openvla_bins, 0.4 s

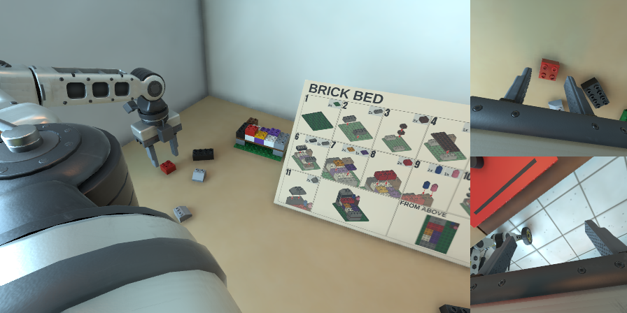R 583 423 -60, 0 76 65, 58 53 -62, 110. L -195 0 642, 0 76 65, 68 -47 56, 53. Base. Head 54 40. Camera 467, 0 -76 -65

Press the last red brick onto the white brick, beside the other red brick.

128 128 128 128 128 128 255 128 142 140 128 128 128 124 128 128 128 128 128
